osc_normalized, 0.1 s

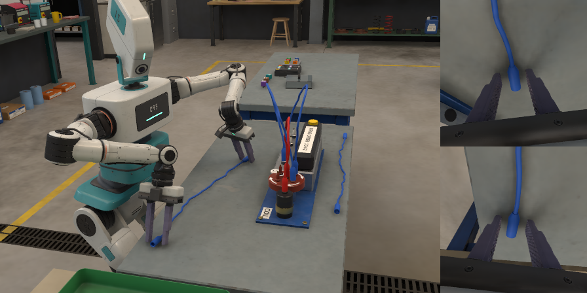R 386 -364 17, 5 -38 -93, 99 13 0, 44. L 381 293 17, 9 37 -93, -97 23 0, 44. Base. Camera 1158 -1350 826, -44 81 -38, 88 47 -4

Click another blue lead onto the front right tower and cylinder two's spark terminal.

[0.000, 0.000, 0.000, 0.000, 0.000, 0.000, 0.94, 0.000, 0.000, 0.000, 0.000, 0.000, 0.000, 0.94, 0.000, 0.000, 0.000]
